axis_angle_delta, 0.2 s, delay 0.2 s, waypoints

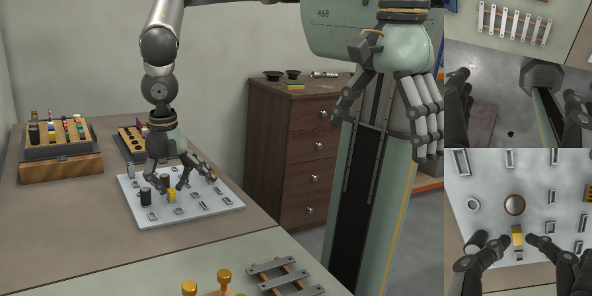R 537 -86 39, -9 0 -100, -99 15 8, 20, tips 0 -19 145, 23 102 129, 0 18 146, -23 98 133. L 399 313 272, 0 1 -100, 0 -100 -1, 126, tips 0 76 145, 23 -74 147, 0 -74 147, -23 -74 147. Base. Camera 860 598 433, -52 -77 -37, -84 55 3

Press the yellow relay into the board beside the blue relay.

right position: 0.0 0.1 -0.6; gripper: 0.0; thumb: 0.0 0.4 0.0; index: 0.0 0.0 0.0; middle: 0.0 -0.4 0.0; ring: 0.0 0.5 -0.4
left position: 0.0 0.0 0.0; rotation: -0.92 -0.37 0.11 0.4
base: 0.0 0.0 0.0
